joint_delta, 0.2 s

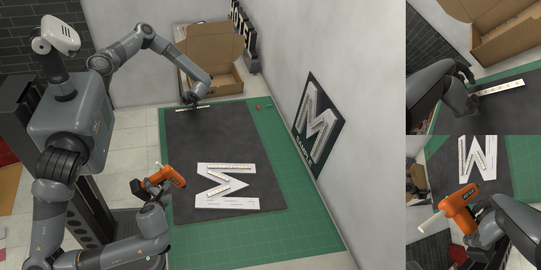R joints -21 38 12 126 -85 96 -121, 287 -150 215, -49 86 -17, 57 17 -81, 39, tips 17 19 124, 27 85 125, 6 64 126, -14 66 121. L joints 66 80 -97 92 -110 87 -31, 429 456 36, -2 6 -100, 45 -89 -7, 12, tips 17 -26 108, 26 -66 109, 6 -44 75, -13 -40 67. Torso joints 700. Base. Camera 443 -714 1057, 3 68 -73, 100 -5 -1

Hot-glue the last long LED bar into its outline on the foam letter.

R500500501501500499500485t500509499i500495500m500493497r500500500 L499500500499501500500500t500500500i500499500m500500500r500500500 B500500500
